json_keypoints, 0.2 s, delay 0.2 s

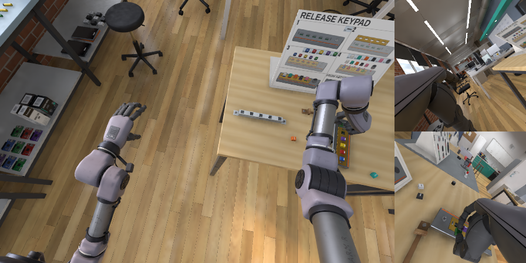R 590 -497 58, 0 0 -100, -28 -96 0, 4, tips 15 31 109, 22 55 110, 5 45 63, -12 43 56, -28 40 51. L 428 271 108, 63 -10 -77, -77 5 -63, 96, tips 15 12 123, 26 -105 124, 5 -106 125, -16 -106 122, -40 -102 103. Base. Camera 215 11 683, 36 7 -93, 20 -98 0
{"right": {"points": [590.2, -496.7, 178.2, 593.7, -485.2, 58.2, 587.1, -507.9, 58.2], "thumb": [15.0, 31.2, 108.6], "index": [21.5, 54.7, 109.9], "middle": [5.0, 45.2, 63.1], "ring": [-11.8, 43.1, 55.6], "little": [-27.7, 40.0, 50.7]}, "left": {"points": [352.4, 282.9, 200.6, 382.6, 273.7, 71.1, 472.4, 268.4, 144.4], "thumb": [15.0, 12.0, 123.1], "index": [25.9, -105.5, 124.4], "middle": [5.0, -106.2, 125.3], "ring": [-16.1, -106.3, 121.7], "little": [-39.7, -102.0, 103.2]}, "base": [0.0, 0.0, 0.000]}

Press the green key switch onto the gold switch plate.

{"right": {"points": [575.7, -532.2, 162.0, 579.1, -522.2, 42.0, 572.7, -541.7, 42.0], "thumb": [16.4, 40.9, 104.6], "index": [20.6, 45.9, 104.6], "middle": [5.0, 44.4, 63.7], "ring": [-11.6, 43.2, 55.6], "little": [-27.3, 39.3, 51.3]}, "left": {"thumb": [15.0, 11.9, 123.1], "index": [25.9, -105.4, 124.4]}}
